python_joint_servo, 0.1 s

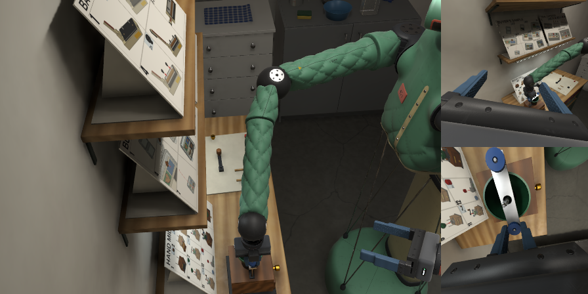R joints 92 -12 -112 67 101 -70 -11, 748 362 204, 0 0 -100, -100 4 0, 25. L joints 1 54 54 123 104 -75 145, 528 610 683, 82 -55 -16, -57 -74 -35, 110. Torso joints 892. Base. Camera 863 1073 1495, -4 -70 -72, -99 10 -5
right.servo_j([1.601, -0.206, -1.955, 1.168, 1.754, -1.214, -0.194])
right.gripper.move(0.025)
left.servo_j([0.025, 0.943, 0.946, 2.142, 1.820, -1.302, 2.525])
left.gripper.move(0.110)
torso.move(0.892)
base.move(0.000, 0.000, 0.000)

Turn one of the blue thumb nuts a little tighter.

right.servo_j([1.621, -0.212, -1.980, 1.170, 1.787, -1.201, 0.267])
right.gripper.move(0.000)
left.servo_j([0.026, 0.947, 0.946, 2.141, 1.821, -1.301, 2.528])
torso.move(0.890)
